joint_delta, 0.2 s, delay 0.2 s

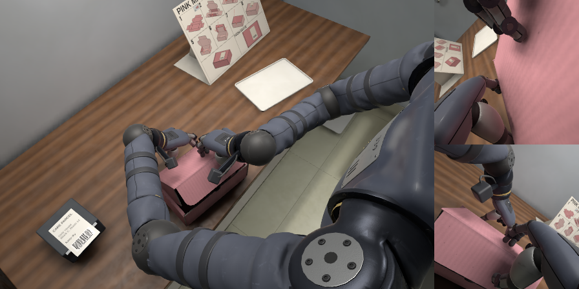R joints 35 9 -73 113 -7 -108 79, 423 31 935, 10 -1 -99, 98 -15 10, 58, tips 15 10 124, 23 83 125, 7 83 125, -10 40 66, -21 39 59. L joints 50 16 -64 57 87 -63 -72, 553 33 825, 0 0 -100, 10 100 0, 96, tips 15 12 123, 23 -104 125, 6 -106 126, -10 -41 66, -21 -39 60. Torso joints 789. Base. Camera 136 355 1648, 36 -43 -83, -78 -63 -2

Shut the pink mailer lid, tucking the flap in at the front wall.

R496515479459461559518499t500502500i500500500m500500500r500500500l500500500 L500500500499500500499500t501500500i500499499m500500500r500500500l500500500 B500500500
